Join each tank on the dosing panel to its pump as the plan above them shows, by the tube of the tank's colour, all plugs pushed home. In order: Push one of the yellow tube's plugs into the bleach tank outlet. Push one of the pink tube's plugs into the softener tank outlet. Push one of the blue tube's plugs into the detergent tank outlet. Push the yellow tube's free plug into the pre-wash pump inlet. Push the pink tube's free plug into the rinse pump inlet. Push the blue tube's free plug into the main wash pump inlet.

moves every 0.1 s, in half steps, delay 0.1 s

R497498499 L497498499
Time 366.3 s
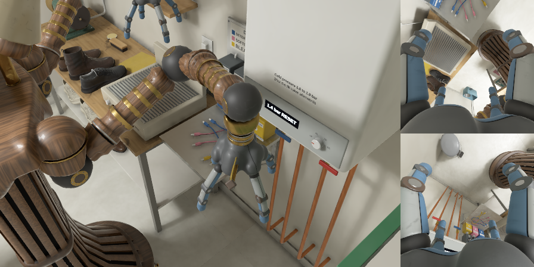C544 R516692396500600500449500586195t500390679i609500679m500609679r391500679e477657485 L449673575500600500551500414196t500610679i610500679m500390679r390500679e368649622

Li503500499r497500499
Li513500495r487500495
Li523500489r477500489
Li529500483r471500483
Li523500484r477500484
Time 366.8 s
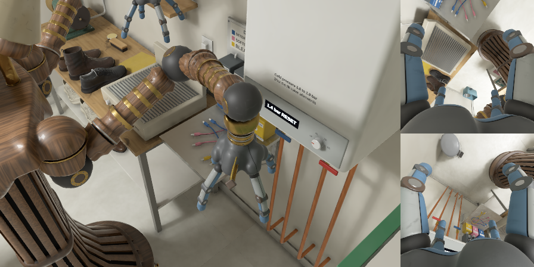C544 R516692396500600500449500586195t500390679i609500679m500609679r391500679e477657485 L449673575500600500551500414196t500610679i627500672m500390679r373500672e368649622

Li513500490r487500490
Li506500495r494500495
hold
Lm500501500
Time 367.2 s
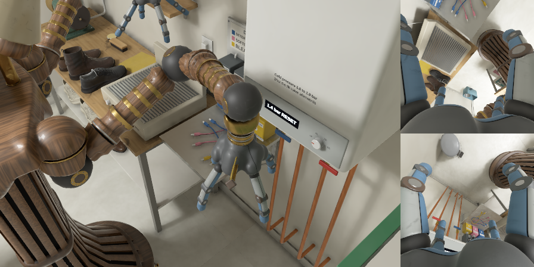C544 R516692396500600500449500586195t500390679i609500679m500609679r391500679e477657485 L449673575500600500551500414196t500610679i644500659m500390679r356500659e368649622

Rt500506500i494500500m500494500r506500500 L500514496500498500500t500494500m500506500
Rt500512500i489500500m500489500r511500500 L507536492502496499500t500488500m500512500
Rt500511500i489500500m500489500r511500500 L514562488501492497500t500488500m500512500
Rt500508500i489500500m500489500r511500500 L519582485501490497500t500491500m500511500
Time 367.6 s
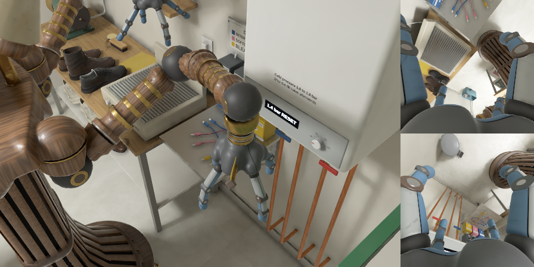C544 R516692396500600500449500586181t500400679i601500679m500601679r399500679e477657485 L450678574500600501553501415182t500601679i644500659m500400679r356500659e369651623

Rt500506500i489500500m500489500r511500500 L521594484501488497500t500494500m500511500
Rt500505500i489500500m500489500r511500500 L522598481501486497500t500495500m500511500
Rt500506500i489500500m500489500r511500500 L523598480503486496500t500495500m500511500
Rt500507500i489500500m500489500r511500500 L523598480502488495500t500493500m500511500
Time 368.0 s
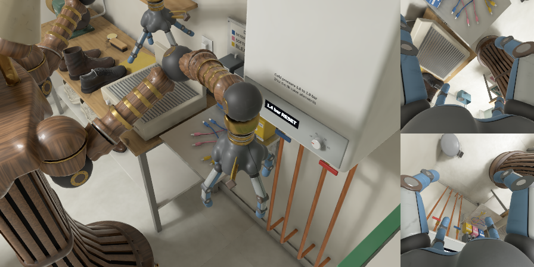C544 R516692397500600500449500586160t500408679i588500679m500588679r412500679e477657485 L456700571501600502561501421159t500592679i644500659m500413679r356500659e372658626

Rt500508500i489500500m500489500r511500500 L523598480502488495500t500492500m500511500
Rt500508500i489500500m500489500r511500500 L522598481501488497500t500492500m500512500
Rt500508500i489500500m500489500r511500500 L522596481501488497500t500492500m500512500
Rt500509500i489500500m500489500r511500500 L524596482502488495500t500492500m500512500
